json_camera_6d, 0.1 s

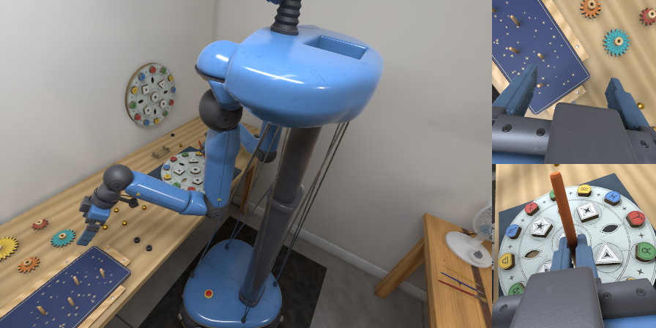R -225 -68 1296, -60 75 -26, -77 -47 42, 11. L -492 195 769, -62 71 34, -30 -62 73, 94. Base. Camera 880, 15 -78 -61
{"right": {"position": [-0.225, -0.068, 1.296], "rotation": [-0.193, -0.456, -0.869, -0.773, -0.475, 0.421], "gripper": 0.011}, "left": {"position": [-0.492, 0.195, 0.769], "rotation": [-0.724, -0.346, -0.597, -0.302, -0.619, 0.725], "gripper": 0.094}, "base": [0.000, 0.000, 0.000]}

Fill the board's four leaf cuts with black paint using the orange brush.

{"right": {"position": [-0.227, -0.060, 1.303], "rotation": [-0.193, -0.456, -0.869, -0.773, -0.475, 0.421], "gripper": 0.000}, "left": {"position": [-0.492, 0.195, 0.769], "rotation": [-0.724, -0.346, -0.597, -0.302, -0.619, 0.725], "gripper": 0.094}, "base": [0.000, 0.000, 0.000]}
